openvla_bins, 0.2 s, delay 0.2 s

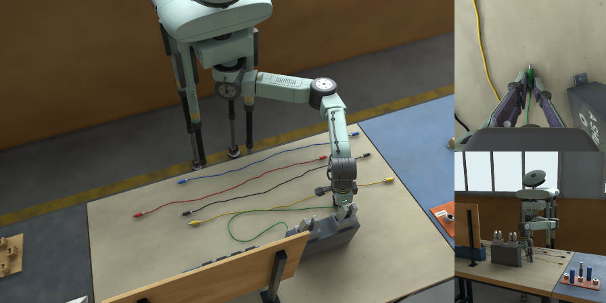R 402 192 1177, 23 57 79, 4 80 -59, 13. Base. Camera 1099, -4 -59 -80

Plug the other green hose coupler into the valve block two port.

126 123 121 127 128 128 0 128 128 128
